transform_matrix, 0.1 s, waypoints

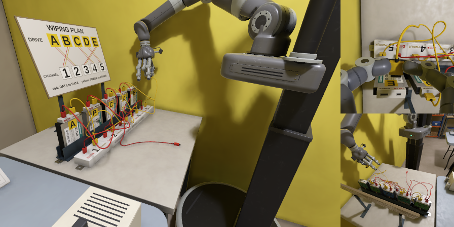R 656 -23 248, -25 2 -97, -36 93 11, 16, tips 0 -21 159, 30 95 176, 0 18 160, -30 95 176. Base. Camera -54 755 454, 52 -76 -39, -80 -59 8
matrix: -0.899 -0.360 -0.250 0.656 -0.377 0.926 0.022 -0.023 0.224 0.115 -0.968 0.248; gripper: 0.016; thumb: 0.000 -0.021 0.159; index: 0.030 0.095 0.176; middle: 0.000 0.018 0.160; ring: -0.030 0.095 0.176
base: 0.000 0.000 0.000

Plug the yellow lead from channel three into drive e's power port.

matrix: -0.830 -0.482 -0.280 0.690 -0.494 0.869 -0.031 -0.025 0.259 0.112 -0.959 0.228; gripper: 0.002; thumb: 0.000 -0.008 0.151; middle: 0.000 -0.001 0.149; ring: -0.030 0.096 0.175
